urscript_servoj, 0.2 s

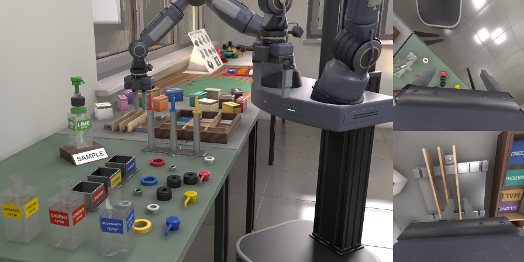R joints 30 48 1 78 -26 47 -58, 503 -448 75, 0 0 -100, -71 70 0, 22. L joints -4 16 -2 109 -23 58 15, 409 237 259, 0 0 -100, 0 100 0, 110. Torso joints 530. Base. Camera 1135 1141 495, -46 -84 -29, -87 49 0
servoj([0.5223, 0.8361, 0.0241, 1.3532, -0.4455, 0.8252, -1.0164]) # right
rq_move(204) # right
servoj([-0.0734, 0.2755, -0.0369, 1.9072, -0.4037, 1.0110, 0.2629]) # left
rq_move(0) # left
set_torso([0.530])
set_base([0.000, 0.000, 0.0000])

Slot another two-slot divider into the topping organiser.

servoj([0.5263, 0.8867, 0.0149, 1.3442, -0.4533, 0.7829, -1.0068]) # right
